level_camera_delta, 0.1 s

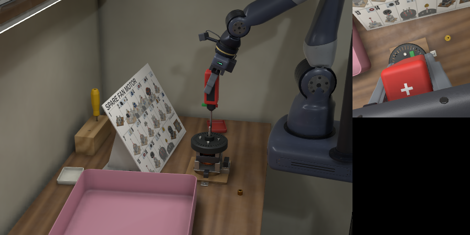R 104 623 1627, -36 93 8, 21 0 98, 42. Base. Camera 912, 0 41 91, 100 0 0

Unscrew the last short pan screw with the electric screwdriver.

R501510500500500499490
